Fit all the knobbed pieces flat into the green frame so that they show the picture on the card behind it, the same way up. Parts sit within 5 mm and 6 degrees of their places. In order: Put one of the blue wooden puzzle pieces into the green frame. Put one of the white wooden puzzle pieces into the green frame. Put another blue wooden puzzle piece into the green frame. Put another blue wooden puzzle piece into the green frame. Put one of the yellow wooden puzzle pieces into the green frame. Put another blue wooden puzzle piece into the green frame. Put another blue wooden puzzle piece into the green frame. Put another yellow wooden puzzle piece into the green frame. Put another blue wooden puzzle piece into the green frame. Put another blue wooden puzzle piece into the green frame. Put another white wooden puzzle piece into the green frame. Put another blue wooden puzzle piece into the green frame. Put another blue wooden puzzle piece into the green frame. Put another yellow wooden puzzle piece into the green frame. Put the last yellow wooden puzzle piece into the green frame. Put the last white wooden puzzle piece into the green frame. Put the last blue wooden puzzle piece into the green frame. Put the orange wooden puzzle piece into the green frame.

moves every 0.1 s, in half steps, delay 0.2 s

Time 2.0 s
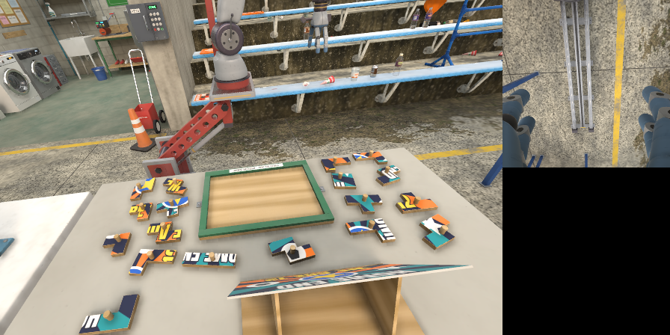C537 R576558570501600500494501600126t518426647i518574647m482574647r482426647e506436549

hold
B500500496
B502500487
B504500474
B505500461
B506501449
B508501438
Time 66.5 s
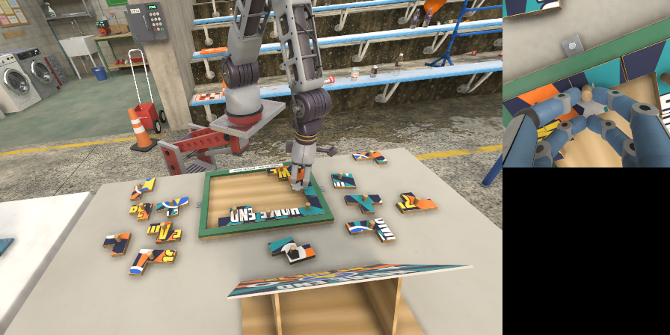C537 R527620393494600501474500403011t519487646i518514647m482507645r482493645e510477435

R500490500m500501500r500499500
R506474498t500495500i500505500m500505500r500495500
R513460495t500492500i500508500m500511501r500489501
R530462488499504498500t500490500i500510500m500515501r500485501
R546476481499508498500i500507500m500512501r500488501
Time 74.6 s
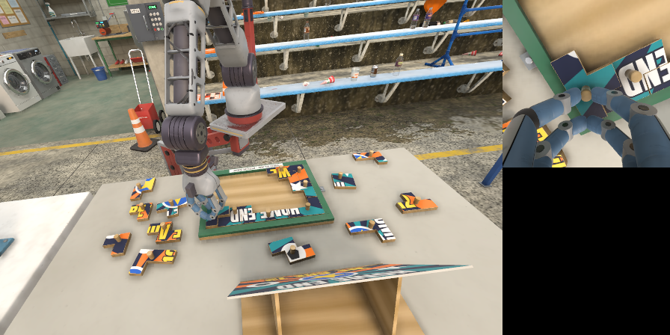C537 R458619364502600499594498466008t519488646i518512646m482506644r482495644e468484423

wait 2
R500500500
hold
Rt500508497i500488495m500492497r500507497
R500502500t500503499i500496498m500497499r500503499
Rt500499500i500501500m500501500r500499500
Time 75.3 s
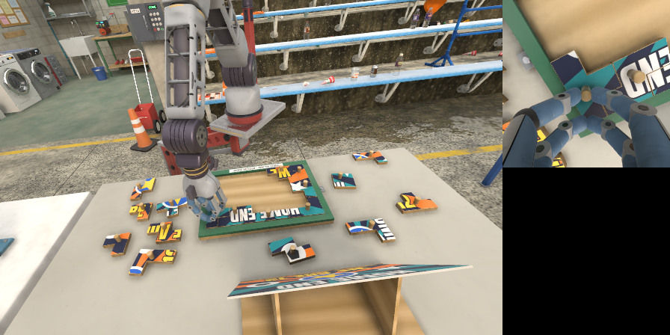C537 R458620364502600499594498466008t519488646i518512646m482506644r482495644e468484422

hold
Rt500499500
R500498500t500499500i500501500m500501500r500499500
R500490500t500497500i500503500m500503500r500497500
R496474500t500493500i500507500m500509501r500490501
R490460496t500490500i500509500m500513501r500486501
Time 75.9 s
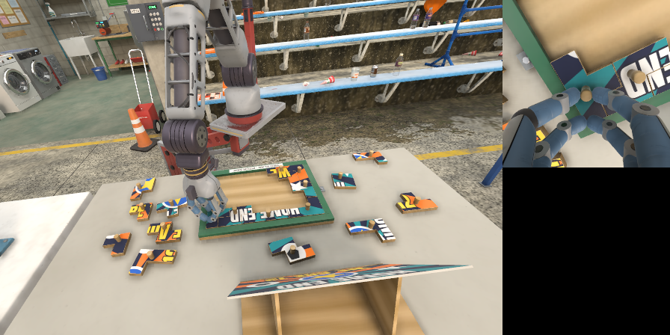C537 R458621364502600499594498466013t519486646i518515647m482508645r482493645e468484422

R473464492t500492500i500508500m500513501r500487501
R457476490m500509501r500491501
R438490486m500505501r500495501
R428496482501502502500
R418500480
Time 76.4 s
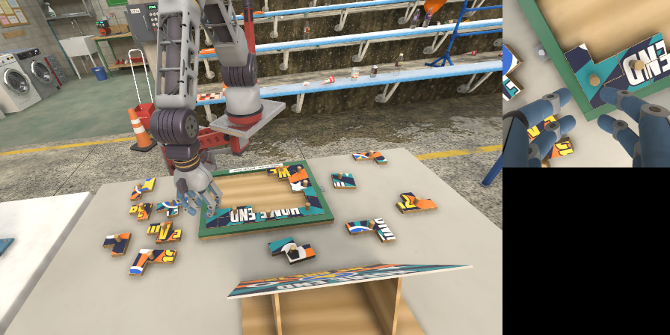C537 R452613362502600499594498466033t519475646i518524647m482522646r482478646e466482425

R414500479m500501500
R416502480
R423502480501502502500
R437508485
R450516488
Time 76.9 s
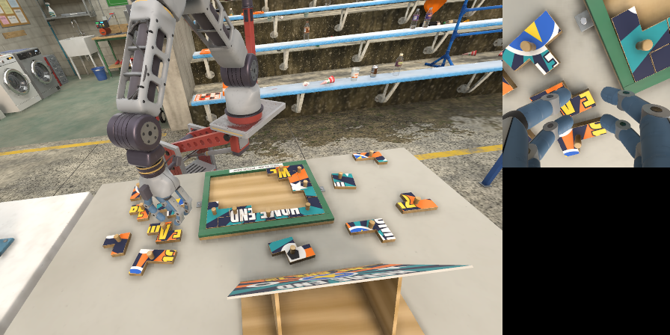C537 R432613358501600500594499465034t519475646i518525647m482525646r482476646e455487423

R467524492
R478526494
R490518497
R497508499
hold
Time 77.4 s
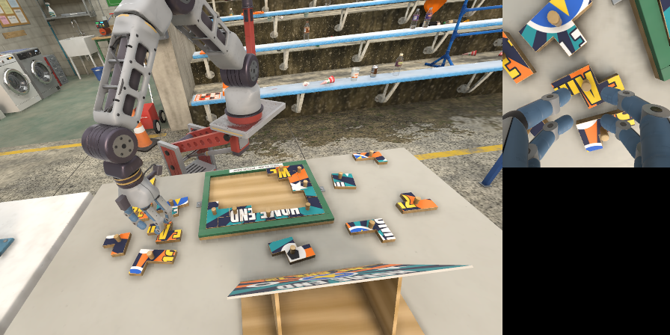C537 R420617355501600500593500464034t519475646i518525647m482525646r482476646e449493420

hold
R505516502t500503500i500496500m500497500r500503500
R508530503t500506500i500493500m500493500r500507500
R505530502t500509500i500490500m500490500r500510500
R503516501t500510500i500489500m500489500r500511500
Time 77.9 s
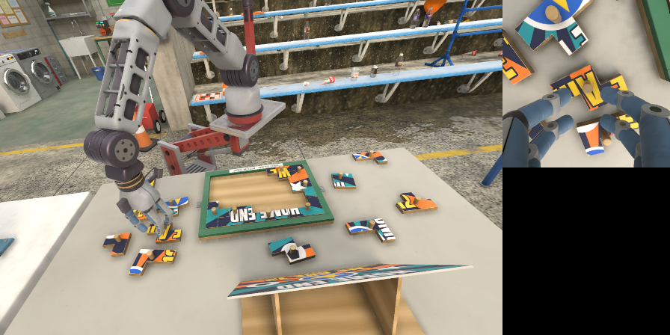C537 R421620355500600500593500464031t519477646i518523647m482524646r482477647e448494419

R500508500t500502500i500496499m500497499r500504499
R500506500t500506498i500490497m500491497r500509497
Rt500502500i500497500m500498500r500502500
Rt500501500i500498500r500501500
Rt500505498i500493497m500496498r500505498
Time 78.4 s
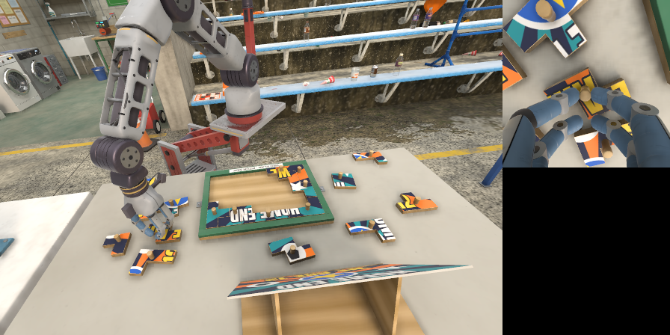C537 R421624355500600500593500464010t519486646i518512646m482511645r482490645e448496418

Rt500509496i500486493m500489495r500511495
Rt500510496i500485493m500488495r500512495
R500498500t500511496i500484493m500490496r500509496
R500486500r500509496
R501472502
R506452504
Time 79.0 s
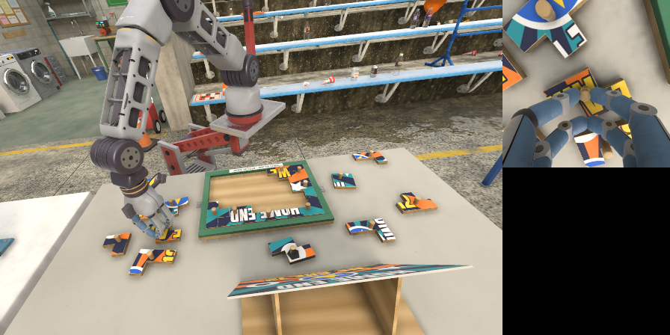C537 R421624355500600500593500464008t519487646i518511646m482506644r482495643e448496418

R512440508
R527440517
R542452528
R561470542
R571482553500500500500
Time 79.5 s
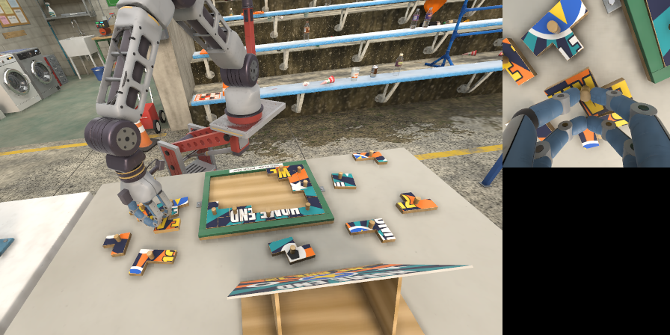C537 R424612357500600500593500464008t519487646i518511646m482506644r482495643e451488423

R583492559
R586496562498500501500
R589500563
R587500564
R589500563500500500500
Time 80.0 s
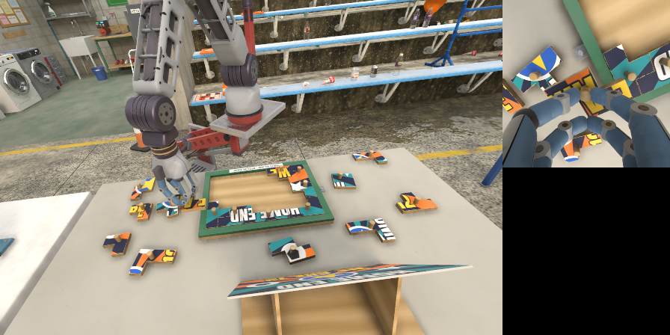C537 R442608370500600499593500464008t519487646i518511646m482506644r482495643e462477432

R589498563
R589498563
R587500564500500500500
R589500563
R589498563
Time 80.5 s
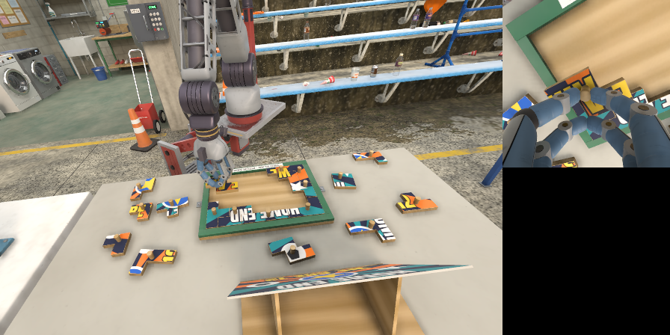C537 R465608386499600498593500464008t519487646i518511646m482506644r482495643e474468442

R583498559
R575500556500498500500
R561506544
R549510536
R533518523499500498500
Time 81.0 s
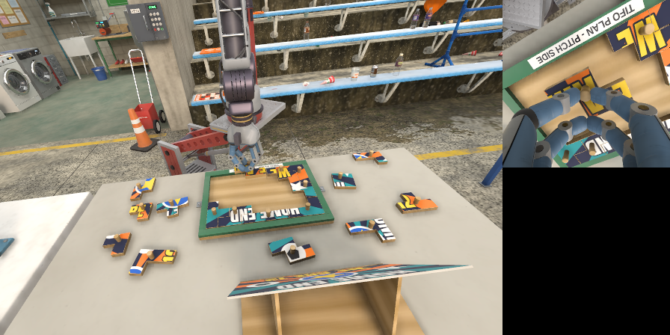C537 R487608401498600497594501465008t519487646i518511646m482506644r482495643e485463450

R521522515
R509530507
R503532501
R500522500
R500508500
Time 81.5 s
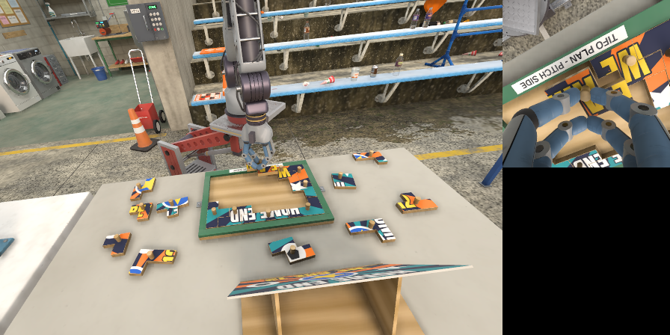C537 R495612407499600497594500465008t519487646i518511646m482506644r482495643e489464449

hold
hold
R499506498501502502500
R499514498502502504500
R501518497502500504500
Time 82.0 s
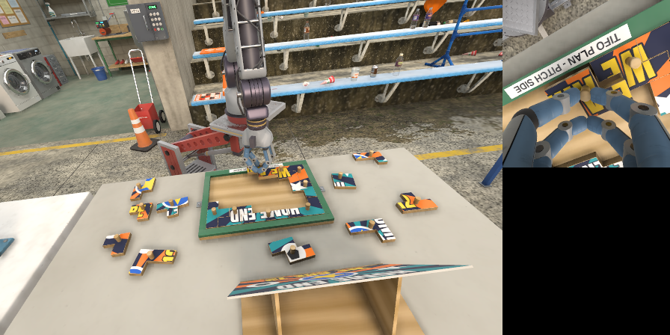C537 R495615407499600497594500465008t519487646i518511646m482506644r482495643e490466446

R500518500501500502500
R500516500
R500514500
R502510504
R505506507
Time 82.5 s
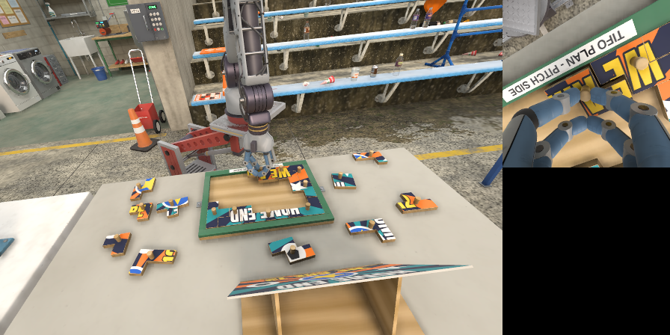C537 R495619407497600498593502464008t519487646i518511646m482506644r482495643e491469442

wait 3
Rt500505498i500492497m500496498r500504498
R500502500t500501500i500499500m500499500r500501500
Rt500499500i500501500m500501500r500499500
hold
R500498500t500499500i500501500m500501500r500499500
R502490499t500499500m500501500r500499500
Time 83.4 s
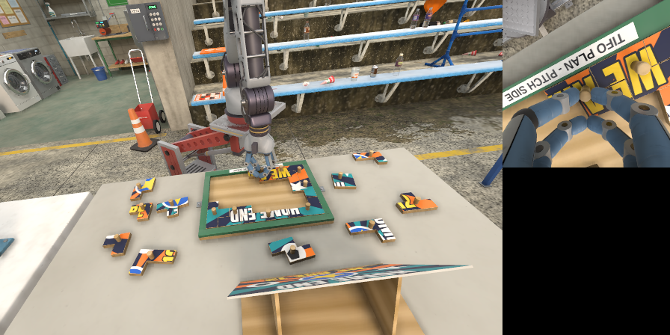C537 R496621408497600498593502464011t519486646i518513646m482508644r482493644e492470440

R507472501t500495500i500505500m500505500r500495500
R514458503t500492500i500509500m500512502r500488502
R531460507500504500500t500491500i500510500m500514502r500485502
R551476509502506499500t500495500m500511502r500488502
R574490513502508499500m500507501r500493501
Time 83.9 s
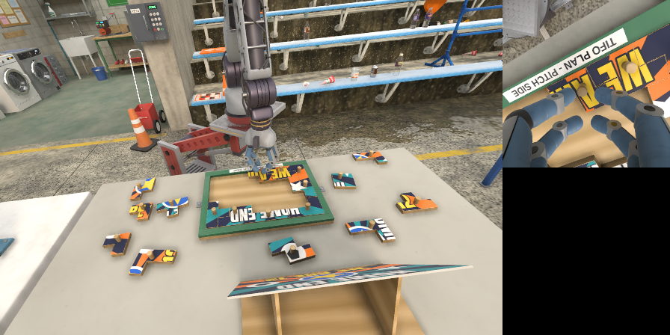C537 R497616408497600497593502464021t519480647i518518646m482513645r482488644e492467445

R589498517502510499500r500496501
R601500519502510499500
R605500519501510497500i500501500
R608500521499510498500
R608502521499512498500
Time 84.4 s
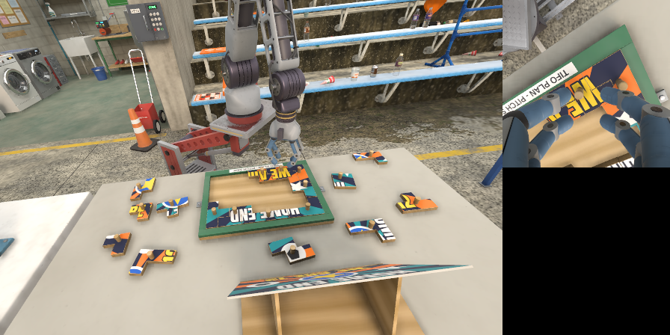C537 R519613412497600499590502457033t519475647i518524646m482524646r482475647e502466450

R610502520501512497500
R607500519501510497500
R608500521501510497500
R608500521501510497500
R608502521501510497500
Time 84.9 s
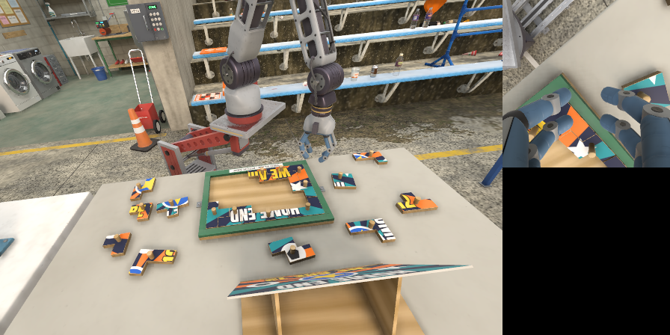C537 R544613416498600499586501449034t519475647i518525646m482525646r482475647e516468454

R607500519501510497500
R607500519501510497500
R607500519501510497500
R603502518501510497500
R594502518501512497500
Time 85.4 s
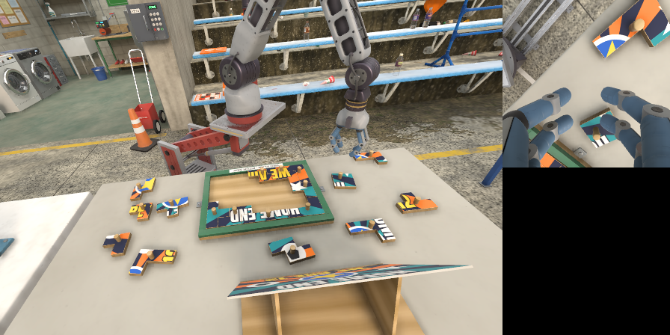C537 R572613421499600500581501441034t519475647i518525646m482525646r482475647e530474456

R576508516500510500500
R559516512500506500500
R540524507
R526526505501502497500
R512518502
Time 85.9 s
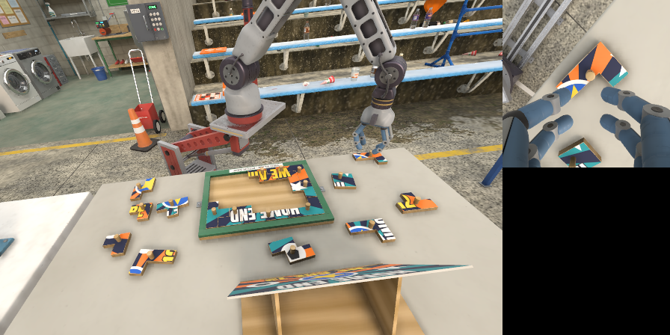C537 R595615426499600500575501434034t519475647i518525646m482525646r482475647e542481458

hold
hold
hold
R499518503t500502500i500499500m500499500r500502500
R500532506t500505500i500496500m500495500r500505500
R500532506t500508500i500492500m500492500r500509500
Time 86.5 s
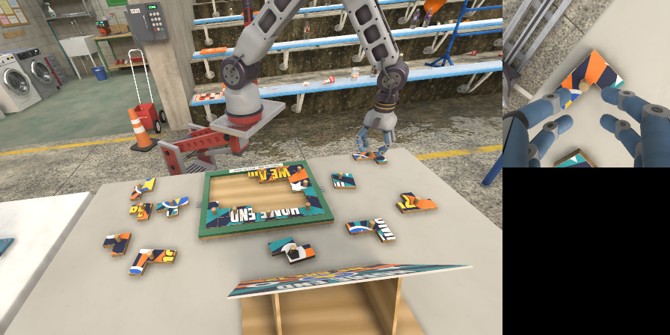C537 R597618426500600500575500434034t519475647i518525646m482525646r482475647e545483458

R501516502t500510500i500490500m500490500r500511500
R500508500t500505500i500489500m500493500r500505500
R500504500t500505500i500496500m500495500r500506500
Ri500496500m500496500
Rt500504498i500495498m500495498r500506497
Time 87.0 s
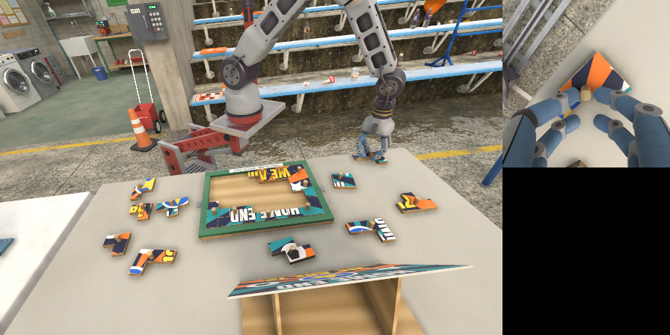C537 R597624427500600500575500434013t519486647i518515646m482515647r482485647e548486456

Rt500507497i500488495m500490496r500511495
Rt500510495i500484492m500487493r500514493
Ri500485493m500490495
R500498500t500511496i500485494m500490496r500509496
R500488500
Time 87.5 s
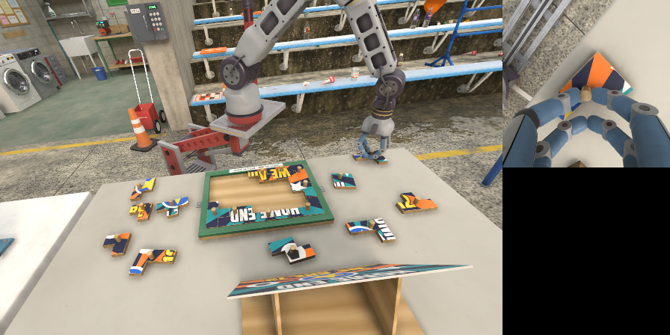C537 R597624427500600500575500434009t519488646i518512646m482507644r482495643e548486456

R500472500
R495452498
R487440495
R471440488
R454452482500498500500
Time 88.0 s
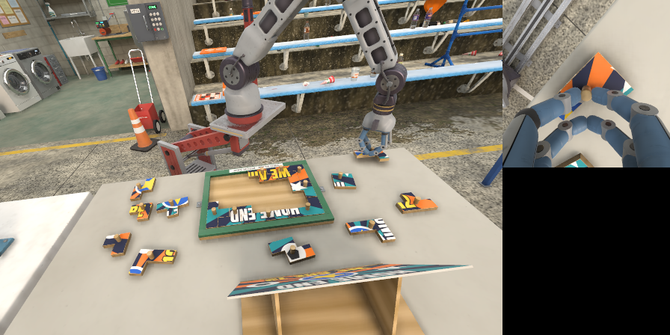C537 R597619427500600500575500434008t519488646i518513646m482506644r482495644e545483458

R433470473
R418484469
R408494464
R404496461498498501500
R402500460
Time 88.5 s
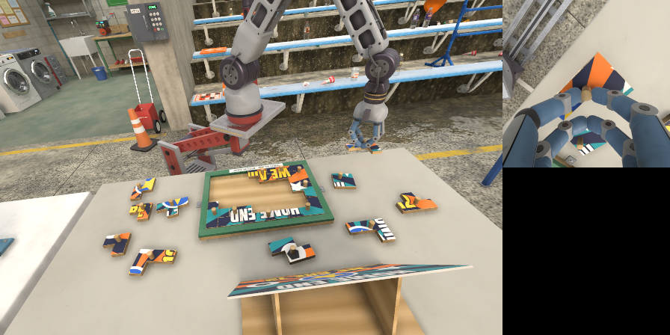C537 R583608422500600500576500435008t519488646i518513646m482506644r482495644e533475458

R402500462
R402500462
R402500460500498500500
R402500460
R402498462
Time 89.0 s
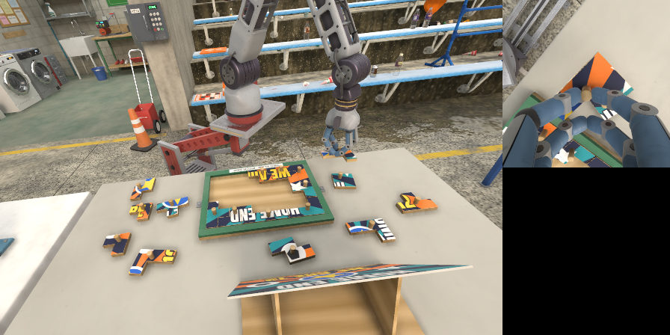C537 R561608413500600500576500435008t519488646i518513646m482506644r482495644e520470454

R402500462501498502500
R402500460
R402500460
R404498461498498501500
R409500464
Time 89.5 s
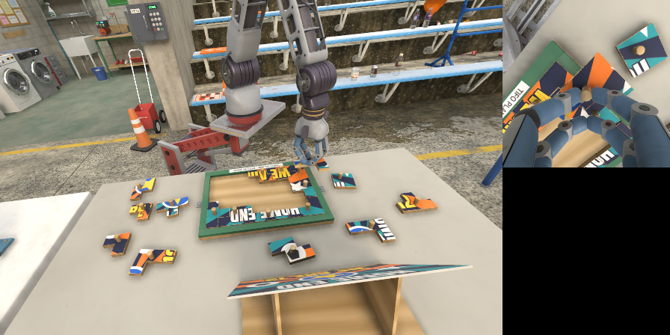C537 R536608403501600500577500437008t519488646i518513646m482506644r482495644e507468449

R415500468
R430506472
R446510479
R463518485
R477522490
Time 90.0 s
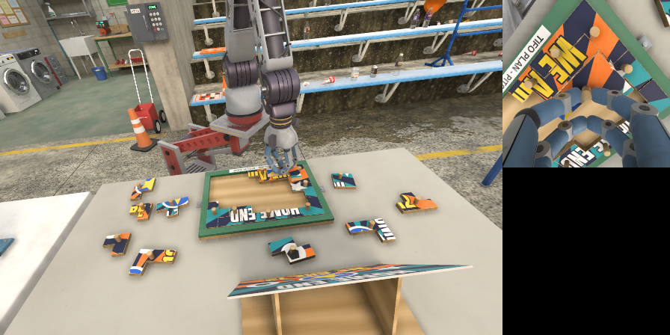C537 R510608394501600500578500437008t519488646i518513646m482506644r482495644e496468445

R490530496
R497532499
R500522500
hold
hold
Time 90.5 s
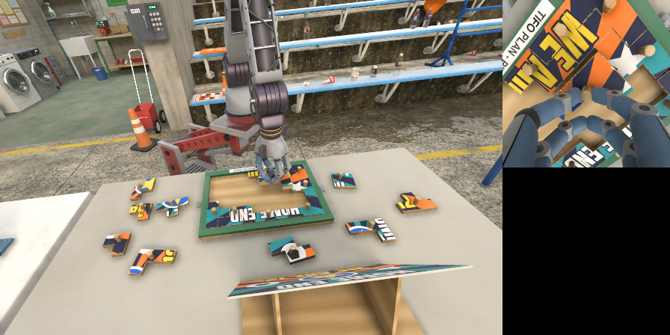C537 R505614391500600500578500437008t519488646i518513646m482506644r482495644e494471439

hold
R500508500504500498500
R499514498507500495500
R497520499
R498518501
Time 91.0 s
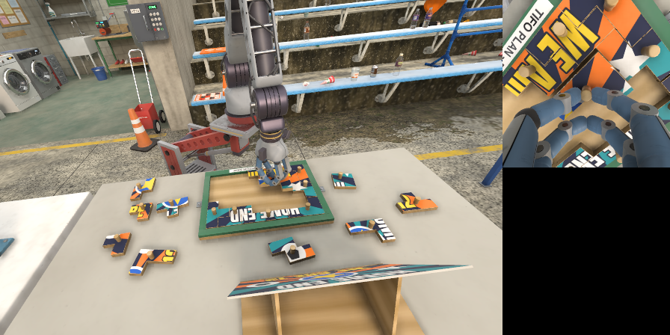C537 R505617391501600501578500437008t519488646i518513646m482506644r482495644e495472437

R498518501
R500514500
R502510506
R506504508
R505502507
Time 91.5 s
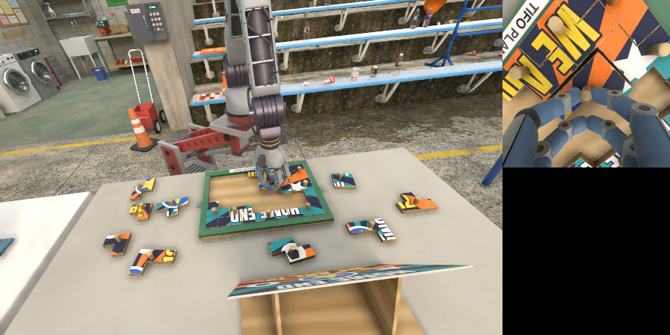C537 R505621391502600503578500437008t519488646i518513646m482506644r482495644e495475433

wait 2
Rt500508497i500489496m500494497r500506497
R499502498t500503499i500496499m500498499r500502499
Rt500499500i500501500m500501500r500499500
hold
R500498500t500499500i500501500m500501500r500499500
R500490500r500499500
R505472502t500497500i500503500m500503500r500497500
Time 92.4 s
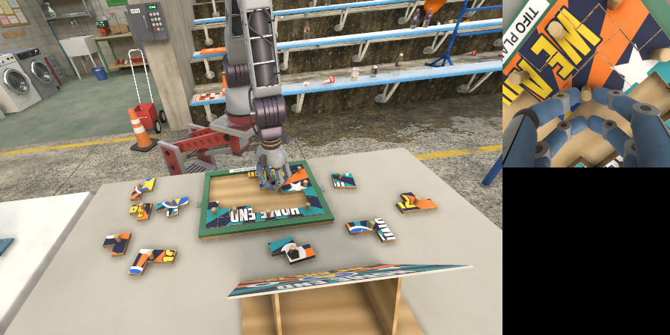C537 R505621392502600503578500437012t519487647i518514646m482508644r482493644e495475433

R514458503t500494500i500506500m500508501r500492501
R532460504500502500500t500491500i500510500m500513502r500487502
R550474505501504502500t500492500i500509500m500513502r500487502
R568488509499506503500i500505500m500509501r500490502
R584496511498506501500m500505501r500494501
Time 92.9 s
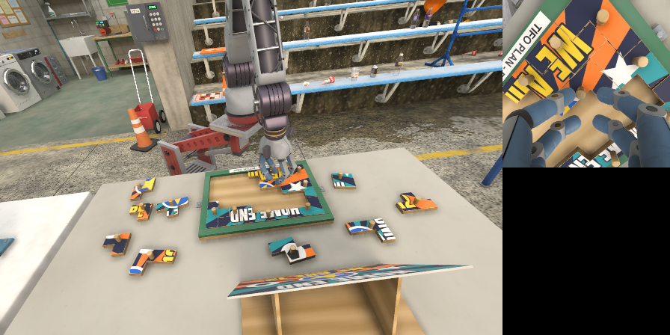C537 R508614393502600503578500437024t519480647i518520646m482515645r482485645e496471438

R595502511498506501500t500499500m500503500
R600502511500506500500
R600500511500506500500m500501500
R600498511498506501500
R596500513498508501500
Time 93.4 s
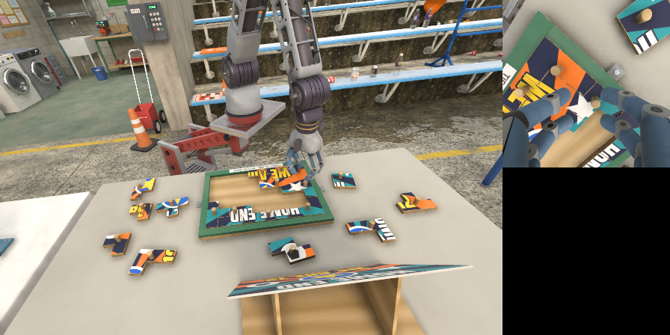C537 R532613395501600502574501433034t519475647i518525646m482525646r482475647e507472441

R589502511
R572508507499506498500
R556516505
R536524505500502500500
R522526502
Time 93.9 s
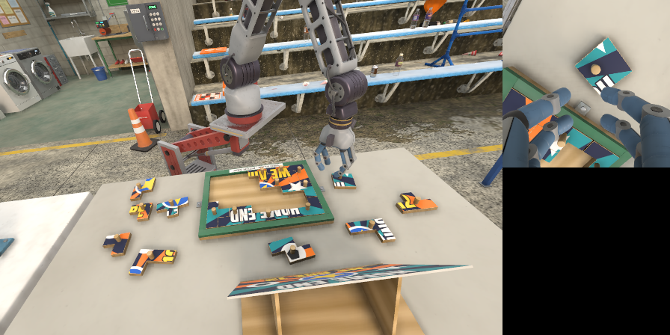C537 R554614398500600500570500428034t519475647i518525646m482525647r482475647e520475443

R509518501
R503506501
hold
R500500500
R500504500t500502500i500499500m500498500r500502500
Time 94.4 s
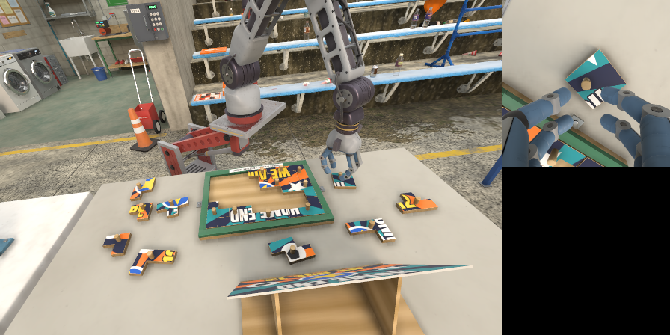C537 R559618398500600500570500428034t519475647i518525646m482525647r482475647e525479441

R503518503498502501500t500506500i500495500m500495500r500505500
R507530506t500509500i500492500m500492500r500508500
R506528504t500510500i500489500m500490500r500510500
R501518502t500506500i500490500m500493500r500505500
R500510500t500505500i500495500m500495500r500505500
Rt500502499i500498499m500498499r500502499
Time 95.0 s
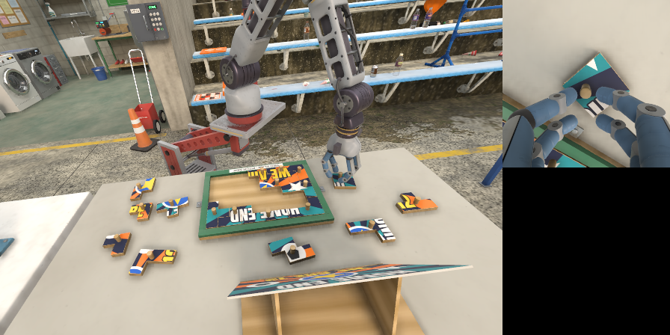C537 R559623399499600500569500428018t519484647i518518647m482518647r482483647e527481440

Rt500506497i500493497m500493497r500508497
Rt500510495i500486494m500487494r500513494
Rt500511495i500484493m500486494r500514494
Rm500491496
Ri500484493
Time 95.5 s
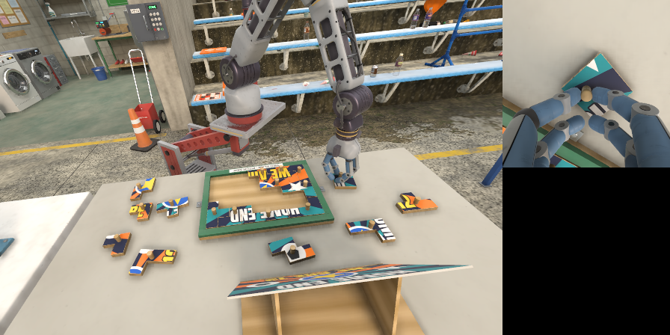C537 R560624399500600500569500428009t519488646i518513646m482508644r482493644e528482439

R500498500
R500488500m500492497
R500474500
R497452497
R489440494500498500500
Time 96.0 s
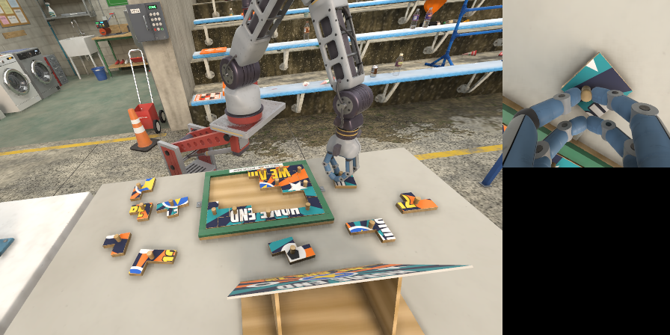C537 R559622399499600500569500428008t519488646i518513646m482506643r482494643e527482440

R475440486500496500500
R461452479502494499500
R445468471500492500500
R431482463500490500500
R422494458500490500500
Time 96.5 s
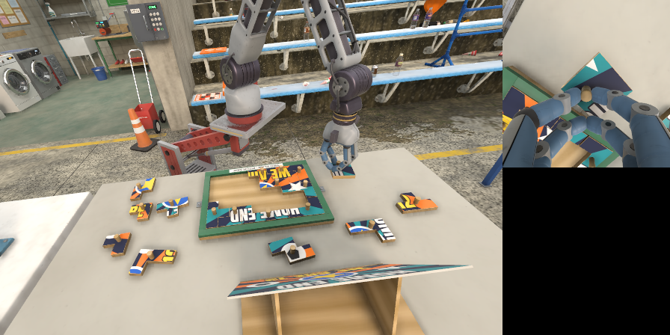C537 R553609396500600500571500430008t519488646i518513646m482506643r482494643e520474445

R419498455500490500500
R417500456498490501500
R417500456498490501500
R422500458500490500500
R428500461501490502500
